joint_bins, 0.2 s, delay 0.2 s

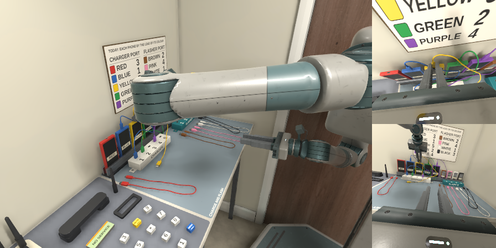R joints -4 5 -78 123 -73 -67 -124, 372 134 113, 96 28 -10, 28 -96 1, 26. L joints 86 55 -97 104 -140 69 82, 757 402 176, 66 24 -71, 34 -94 0, 11. Torso joints 726. Base. Camera 6 814 569, 64 -61 -46, -69 -72 -1

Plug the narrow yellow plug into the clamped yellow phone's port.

128 128 128 128 128 128 128 51 128 128 128 128 128 128 128 51 128 128 128 128
